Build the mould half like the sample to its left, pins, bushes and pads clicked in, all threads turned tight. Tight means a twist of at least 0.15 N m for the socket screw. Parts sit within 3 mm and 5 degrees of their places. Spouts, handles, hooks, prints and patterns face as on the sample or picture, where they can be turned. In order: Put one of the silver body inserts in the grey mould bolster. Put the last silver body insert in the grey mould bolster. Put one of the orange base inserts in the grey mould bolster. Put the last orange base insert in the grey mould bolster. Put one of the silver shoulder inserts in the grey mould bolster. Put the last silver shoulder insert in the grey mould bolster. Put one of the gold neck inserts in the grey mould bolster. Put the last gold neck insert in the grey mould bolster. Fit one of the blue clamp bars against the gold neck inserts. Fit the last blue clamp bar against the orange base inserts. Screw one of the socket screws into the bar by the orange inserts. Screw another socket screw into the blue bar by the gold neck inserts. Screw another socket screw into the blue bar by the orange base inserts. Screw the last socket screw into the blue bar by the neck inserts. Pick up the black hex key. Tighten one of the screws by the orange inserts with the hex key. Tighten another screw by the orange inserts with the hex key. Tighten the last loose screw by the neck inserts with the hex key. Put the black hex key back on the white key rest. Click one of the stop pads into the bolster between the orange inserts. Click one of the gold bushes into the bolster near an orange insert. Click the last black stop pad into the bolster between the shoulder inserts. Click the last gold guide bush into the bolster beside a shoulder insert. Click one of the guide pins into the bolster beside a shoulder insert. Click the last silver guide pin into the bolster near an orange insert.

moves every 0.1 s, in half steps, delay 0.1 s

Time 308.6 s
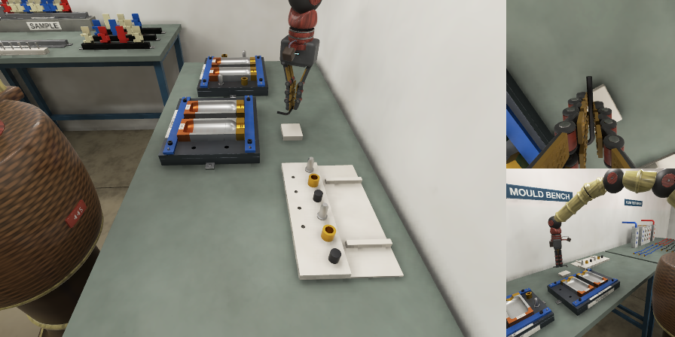C542 R529597435500600500588500452006e446478392

R494494476500596500500
R492496476500596500500
R492496476500596500500
R494494478498594500500
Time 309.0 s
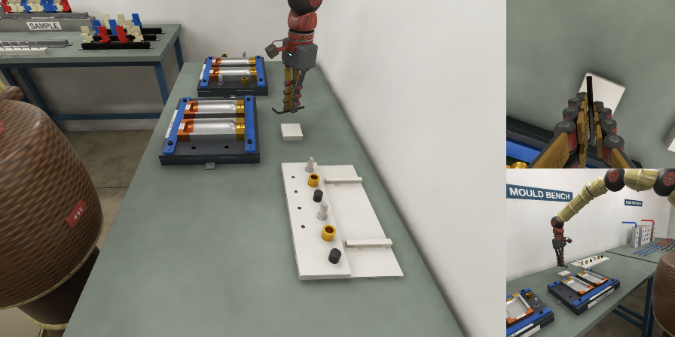C542 R527597430499600500530500405006e445475389

R494494480498594500500
R492496478498596500500
R492496476498596500500
R494496476500596500500
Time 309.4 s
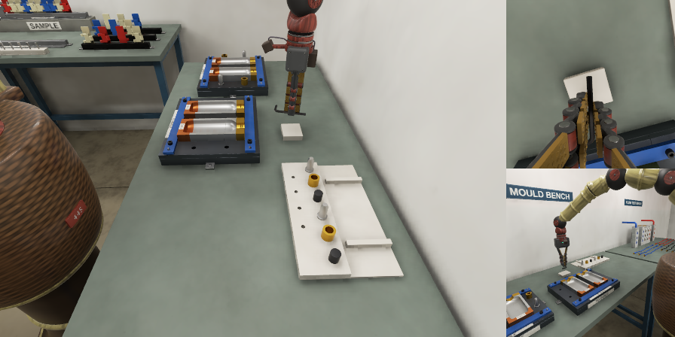C542 R527597426499600500472499404006e445474387

R494496478500596500500
R492496478498596500500
R492496478498594500500
R494502480498584500500
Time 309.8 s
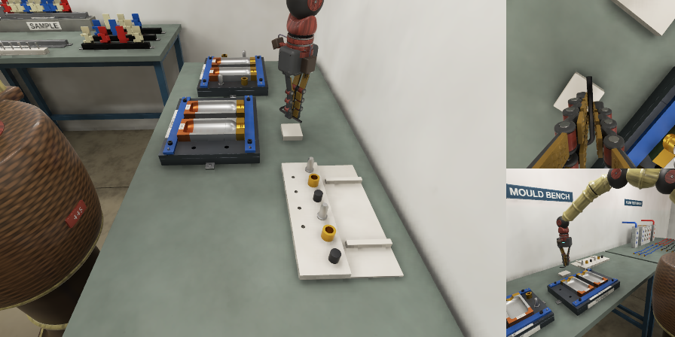C542 R526597422499600500418499443006e445472385

R494512484498570500500
R496530488498548500500
R496544492500528498500
R496540494500512498500
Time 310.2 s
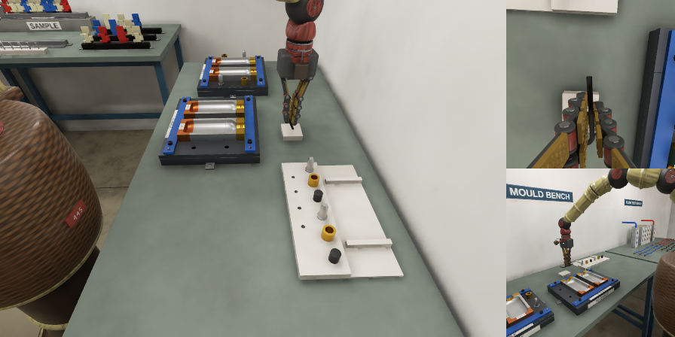C542 R525602419498600500400498492006e446474384

R496526496
R498508498
hold
hold
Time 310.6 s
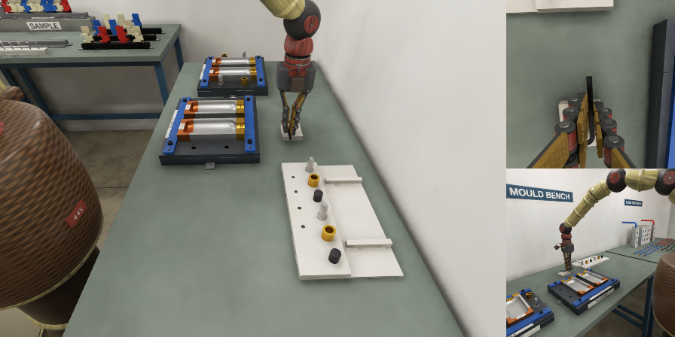C542 R525607419499600500400499495006e447476384

hold
R498498498
R498500496
R498506496500502500500
R498510496
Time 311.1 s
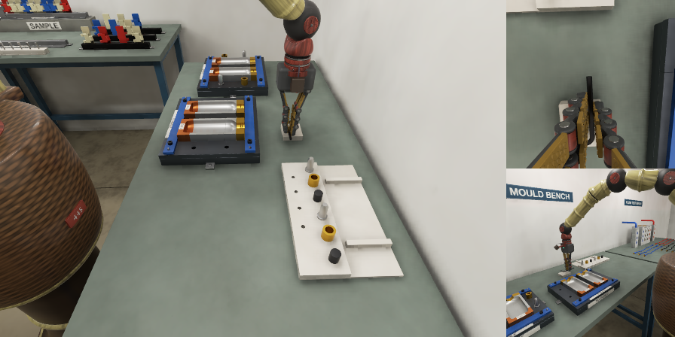C542 R525608418499600500400499495006e447477384

R496514498
R498512498
R498506498
R498502498
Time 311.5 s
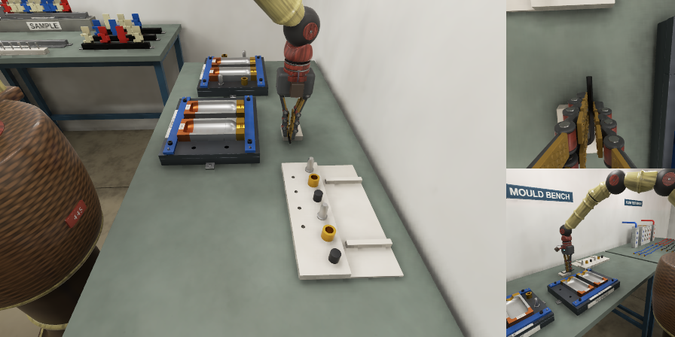C542 R525611418499600499400499496006e448479385

hold
hold
hold
R498500498500500500510
R498500498500500500506
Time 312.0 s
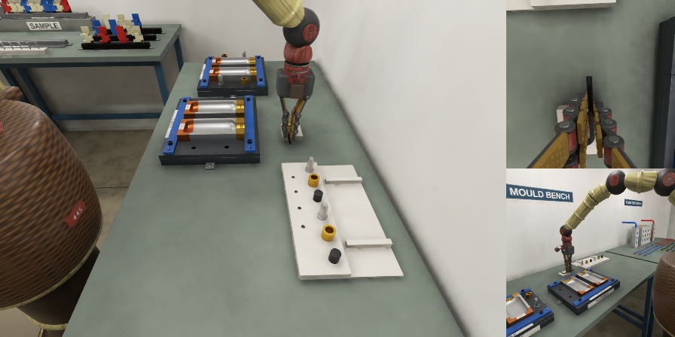C542 R525611418499600500400499496006e448479385

hold
hold
hold
hold
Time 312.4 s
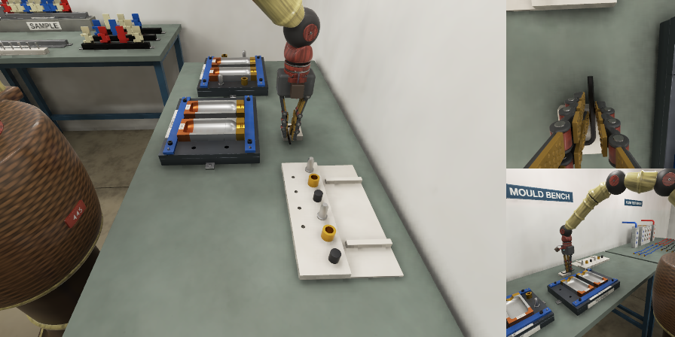C542 R526611418499600500400499496014e448479385

R494498498
R494494498
R496484498
R498474498
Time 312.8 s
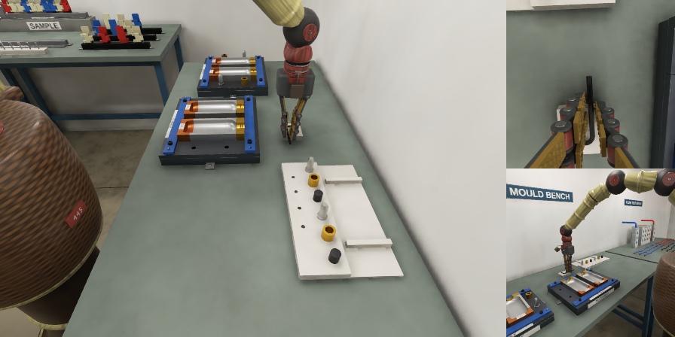C542 R525611418499600500400499496012e448478385

R498468498
R496474498
R496484498
hold
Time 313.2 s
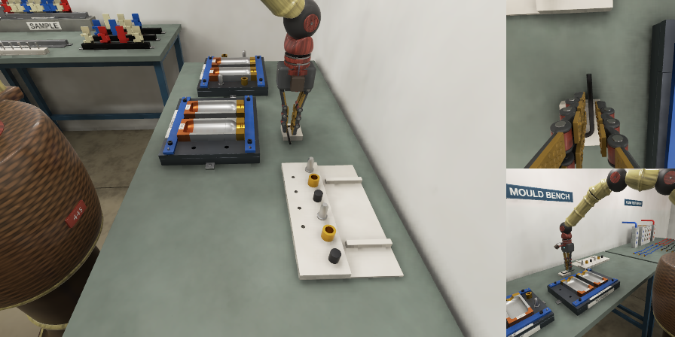C542 R525606418499600500400499496012e446475384

hold
R498500498
R498504498502500498500
R494504494508498490500
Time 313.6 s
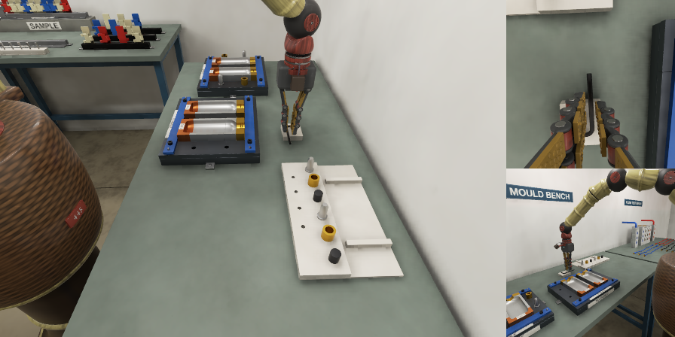C542 R525607418499600500400499496012e446476384

R492500492512496482500
R490496488518496474500
R486496488522494466500
R486496486526494462500
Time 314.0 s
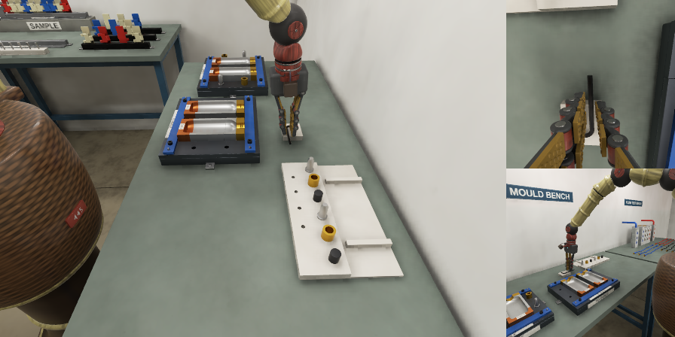C542 R524608417513599509401513494012e443470381

R486494486526494462500
R490494486522496466500
R492496486518496470500
R494498488514496476500
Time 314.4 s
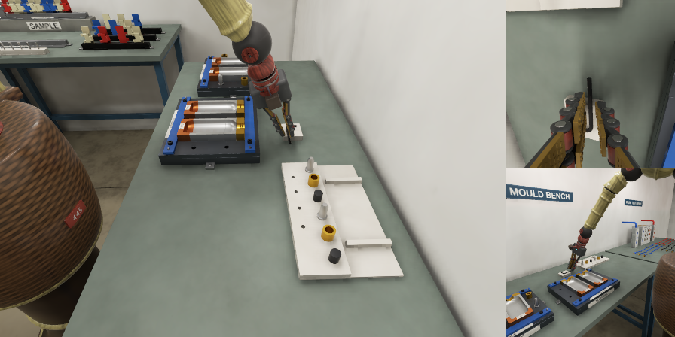C542 R522607414538588527409541495012e430467372

R492502490510498482500
R494502496506498488500
hold
hold
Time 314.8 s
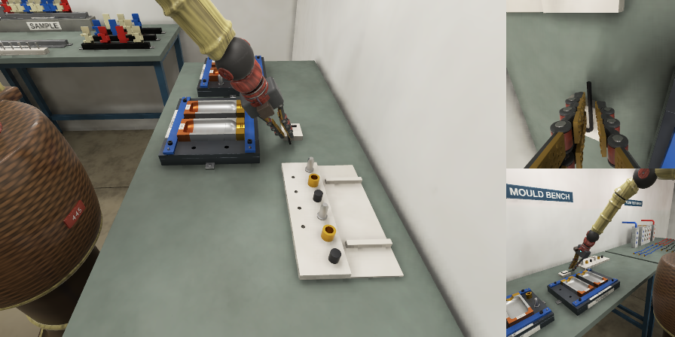C542 R521608413546583531413549495012e420475368

hold
hold
hold
hold
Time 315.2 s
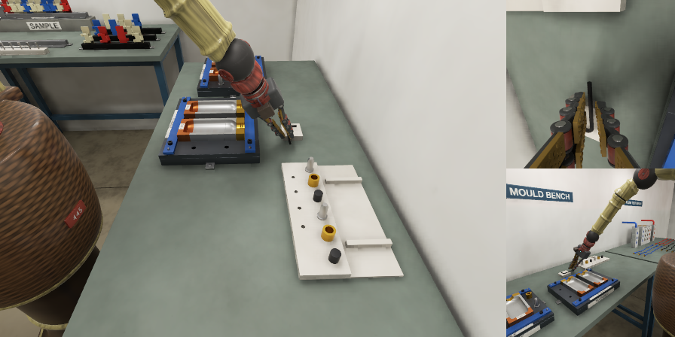C542 R521608413546583531413549495012e420475368

hold
R498498494
R498500490
R500500484502500500500
R502500482
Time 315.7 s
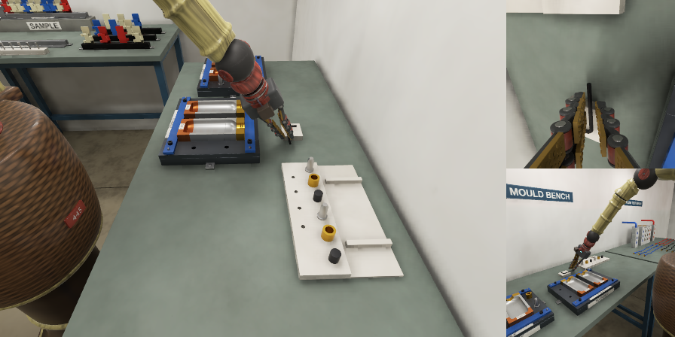C542 R521608412546583531413549495012e420476367

R502502482
R504506488
R504512496
R508514504
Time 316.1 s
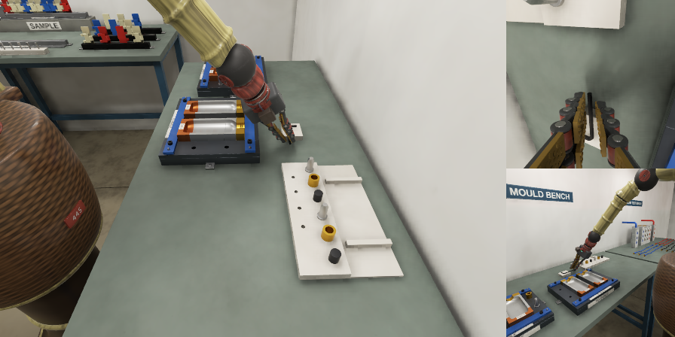C542 R522610410546583532413549496012e420478366

R508512506
R504508504
hold
hold
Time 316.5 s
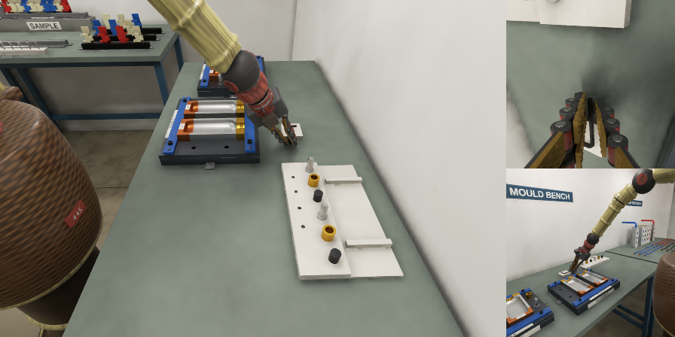C542 R524613411545583532413549496012e422480366

hold
hold
R500498498500500500488
hold
